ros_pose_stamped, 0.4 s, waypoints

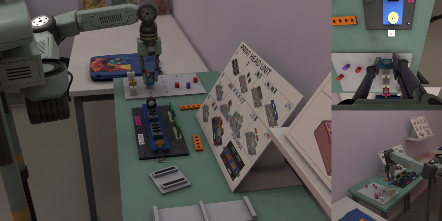R 617 239 94, 0 0 -100, -97 23 0, 29. Base. Camera 182 -994 644, 33 82 -47, 93 -38 -1
pose: {position: {x: 0.6172, y: 0.2385, z: 0.0935}, orientation: {x: -0.619, y: 0.785, z: -0.001, w: 0.002}}
gripper: {position: 0.0287}
base: {forward: 0.0000, left: 0.0000, turn_left: 0.000}

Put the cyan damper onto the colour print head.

pose: {position: {x: 0.5727, y: 0.1042, z: 0.1395}, orientation: {x: -0.619, y: 0.786, z: 0.000, w: 0.000}}
gripper: {position: 0.0199}
base: {forward: 0.0001, left: 0.0000, turn_left: 0.000}
